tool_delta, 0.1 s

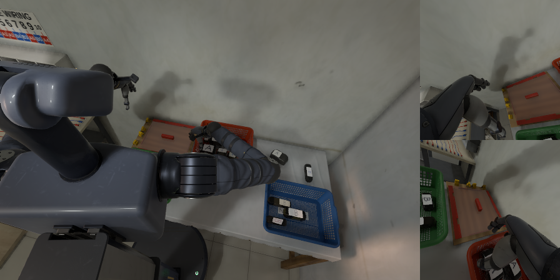R -61 888 640, -11 99 -8, -56 0 83, 72, tips 15 3 125, 24 90 125, 6 90 126, -10 40 66, -21 39 59. L -351 613 688, 0 100 0, 1 0 -100, 96, tips 15 12 123, 21 -106 124, 4 -106 125, -13 -107 122, -28 -104 102. Base. Camera 1780, 1 80 60, 100 -2 0

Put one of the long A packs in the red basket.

R531498505502498482501t500499500i500500500m500500500r500500500l500500499 L500500500 B500500500
